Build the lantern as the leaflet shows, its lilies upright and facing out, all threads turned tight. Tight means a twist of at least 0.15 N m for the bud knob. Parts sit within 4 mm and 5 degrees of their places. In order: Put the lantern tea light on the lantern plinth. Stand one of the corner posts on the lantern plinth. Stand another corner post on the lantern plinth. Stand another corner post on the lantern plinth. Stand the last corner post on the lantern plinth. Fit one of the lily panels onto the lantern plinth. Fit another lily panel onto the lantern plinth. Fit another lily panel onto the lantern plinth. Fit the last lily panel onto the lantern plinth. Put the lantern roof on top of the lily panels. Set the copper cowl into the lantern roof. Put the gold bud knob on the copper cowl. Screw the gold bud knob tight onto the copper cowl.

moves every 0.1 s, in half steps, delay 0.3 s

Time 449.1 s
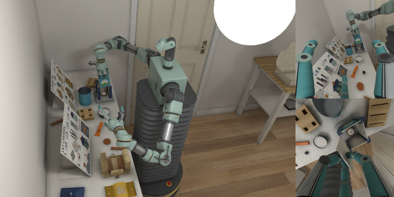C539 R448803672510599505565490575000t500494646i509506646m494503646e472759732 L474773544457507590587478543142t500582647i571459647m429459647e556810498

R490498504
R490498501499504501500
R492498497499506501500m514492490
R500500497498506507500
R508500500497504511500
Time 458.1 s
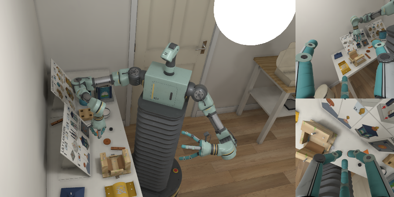C539 R458818539499600499472500596018t500483647i515509647m485508646e419768599 L581773491401507512510478597142t500582647i571459647m429459647e662810534

B507496524
B513493542
B518491555
B521489564
B522489567
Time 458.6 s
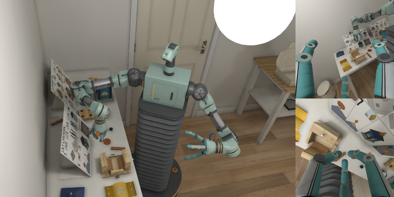C539 R462818531499600499466501594018t500483647i515509647m485508646e419768589 L587773491400507505504478598142t500582647i571459647m429459647e666810539

B521490565
B518491558
B514493546
B508496529
B503498512
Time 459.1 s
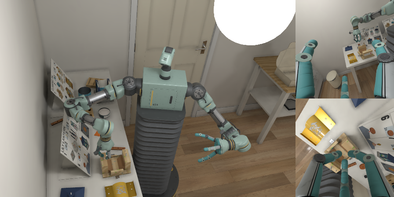C539 R475818499499600499445500583018t500483647i515509647m485508646e421768548 L606773489402507482481478596142t500582647i571459647m429459647e672810555

hold
hold
hold
hold
hold
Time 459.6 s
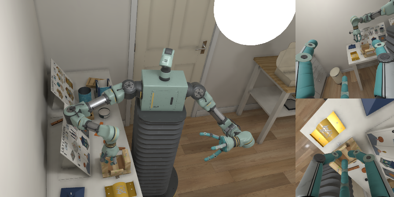C539 R481818492499600499439500579018t500483647i515509647m485508646e424767532 L613773491403507475474478594142t500582647i571459647m429459647e674810562

hold
hold
hold
R482494490494500503500t500495500i504502500m495503501
R461494474487498507500t500486500i512506500m488507501
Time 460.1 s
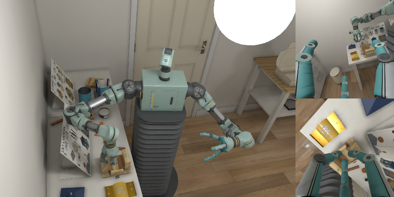C539 R481818491499600499439500579018t500483647i515509647m485508646e424768532 L613773490403507475474478594142t500582647i571459647m429459647e674810562

R432492452470498512500i511506500
R410494437454496516500
R393496428452496516500
R385498422460496516500
R379506416478496512500
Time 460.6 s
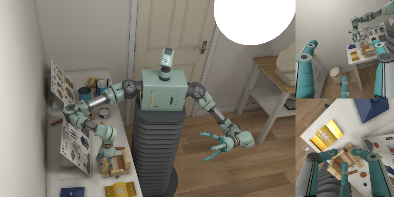C539 R475818486495599490438505579042t500470647i525514647m475514647e422766534 L613773490403507475474478594142t500582647i571459647m429459647e674810562

R378514415498496504500
R383524418518496496500
R393532425534496487500
R405546435540496484500
R415562443539496483500
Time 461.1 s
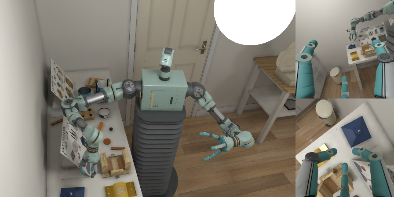C539 R452819470489596473435514575045t500469647i527515647m474515647e417765543 L613773491403507475474478594142t500582647i571459647m429459647e674810562

R423578451531498487500
R439588464520498492500
R457588478
R475576488504500499500
R487556495
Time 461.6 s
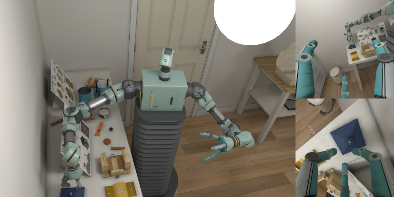C539 R435831457499600497434502575045t500469647i527515647m474515647e424767531 L612773490403507475474478594142t500582647i571459647m429459647e674810562

R494534500500500500500
hold
R500506503
hold
hold
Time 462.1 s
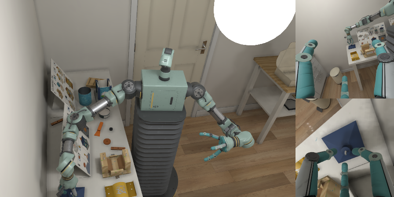C539 R430843455501600500434500575045t500469647i527515647m474515647e430773525 L612773491403507475474478594142t500582647i571459647m429459647e674810562

hold
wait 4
Re503490492
Re502478490
Re502468487
R501496501e503464486
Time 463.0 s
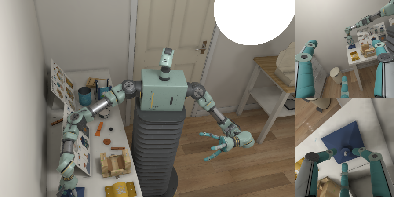C539 R430844455500600500434500575045t500469647i527515647m474515647e430774525 L613773491403507475474478594142t500582647i571459647m429459647e674810562

Re505464485
Re506464483
Re507462485
Re509462483
Re510466482
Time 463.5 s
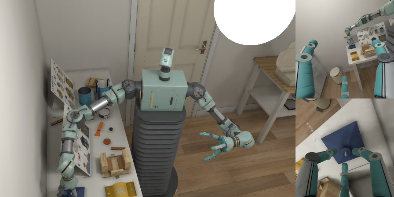C539 R430844455500600500434500575045t500469647i527515647m474515647e429768524 L613773491403507475474478594142t500582647i571459647m429459647e674810562

Re512468480
R501496504e512470480
R501496504e515466478
Re516466476
Re520466475
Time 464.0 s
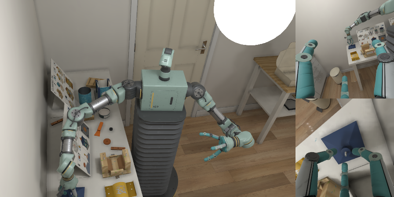C539 R430844455500600500434500575045t500469647i527515647m474515647e430761522 L613773491403507475474478594142t500582647i571459647m429459647e674810562

Re522468474
R501498504e525466474 Le497500494
Re529460470
hold
hold
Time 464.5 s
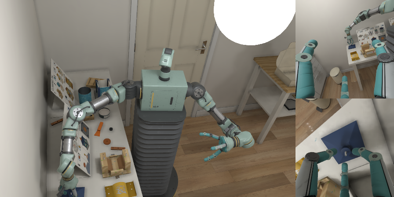C539 R430844455500600500434500575045t500469647i527515647m474515647e432755520 L613773491403507475474478594142t500582647i571459647m429459647e674810562

hold
hold
hold
hold
R500500503
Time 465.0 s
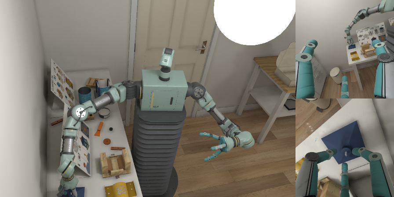C539 R430844455500600500434500575045t500469647i527515647m474515647e435750517 L613773491403507475474478594142t500582647i571459647m429459647e673811562

R497506503t500503500i498499500m502499500
R497516503t500504499i494497498m506496498
R498526504t500502500i498499500m502499500
R500530503e509536492 Le497500494
R500528503t500503501i498499501m503499501e506536492
R500522503t500504500i496498500m505497500e504534493
R500516503t500505500i495497500e504528493
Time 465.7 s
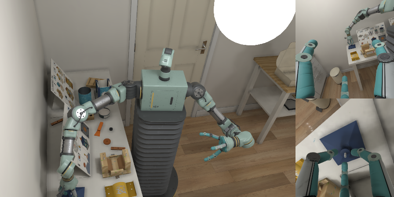C539 R430846455500600500434500575038t500472646i523513646m477513646e435751516 L613773491403507475474478594142t500582647i571459647m429459647e673811562

Rt500505500i495497500m505497500e503520497
Rt500505500i496497500m501500500
Rt500505500i500500499m500500499
Rt500503499i495497498m506496498
Rt500509496i487492494m515491493
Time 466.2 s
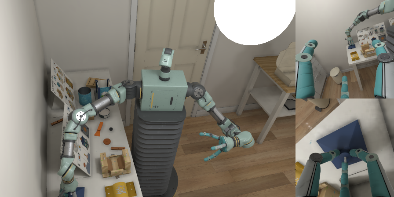C539 R430851455500600500434500575030t500477647i520511647m480511647e435756516 L613773491403507475474478594142t500582647i571459647m429459647e673811562

R501498504t500512494i482490491m519489491
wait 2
R501472504t500512494i482490491m518490490e496494501
R501442504m519490490e487484512 Le500500497
R501398501500500500500t500514493i481490490m520489489e475468523
R501362501t500515493i479489489m521488488e474454528
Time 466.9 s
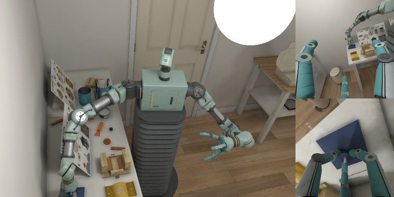C539 R430851455500600500434500575026t500480646i519510646m482511647e435757517 L613773491403507475474478594142t500582647i571459647m429459647e673811562

R501338501t500516492i477488487m523487486
R500330503
R503328503
R501328504e500430514
R501328513e500432517
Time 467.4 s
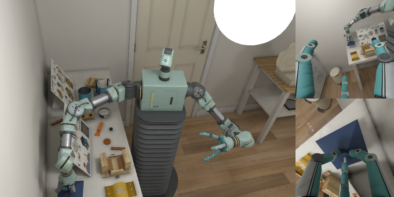C539 R430831455500600500434500575025t500480646i518510646m482511647e430750522 L612773491403507475474478594142t500582647i571459647m429459647e673811562

R499330523
R499332537
R499338548e493438534
R499352554
R499372554
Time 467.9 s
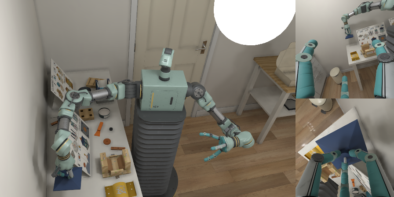C539 R429798456500600500434500575025t500480646i518510646m482511647e428736527 L613773490403507475474478594142t500582647i571459647m429459647e673811562

R499404545
R499436537
R499464525
hold
Ri477489487
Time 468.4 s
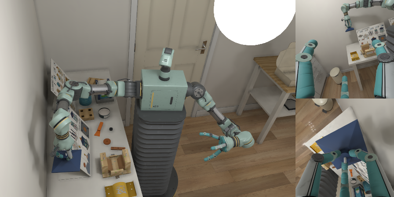C539 R429773465500600500434500575025t500480646i518510646m482511647e426725535 L612773491403507475474478594142t500582647i571459647m429459647e673811562

hold
hold
R503496503
hold
R504496504
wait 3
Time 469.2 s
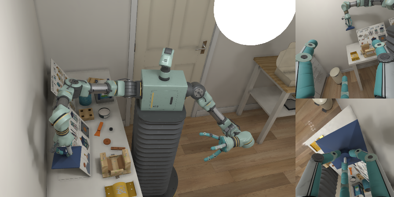C539 R428771468500600500434500575025t500480646i518510646m482511647e425723537 L612773491403507475474478594142t500582647i571459647m429459647e673811562

hold
B499504500
B498508500
B499508500
B499505497
B498504489
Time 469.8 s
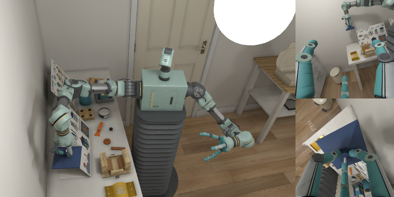C539 R429771468501600500434500575025t500480646i518510646m482511647e425723538 L613773491403507475474478594142t500582647i571459647m429459647e674810562

B497505476
B496508463
B494511452
B493513442
Ri477490487m524488487 B492515434
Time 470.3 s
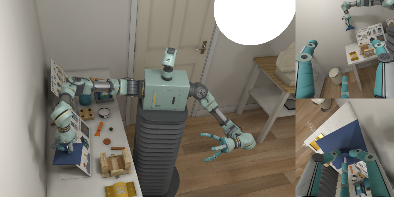C539 R427771475500600500438500578025t500480646i518510646m482511647e427723543 L612773489402507480479478595142t500582647i571459647m429459647e676810559

B491517428
B491519424
B491519421
B491518421
B491518424
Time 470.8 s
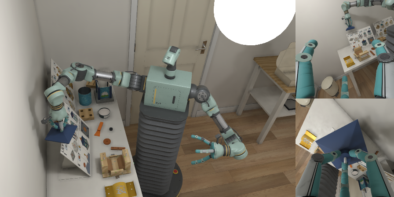C539 R410770513500600500457500591025t500481646i518511646m482511647e425723577 L593773484400507503501478598142t500582647i571459647m429459647e672810538

B491517429
B492515435
B493513443
B495511453
R501496499 B496508465
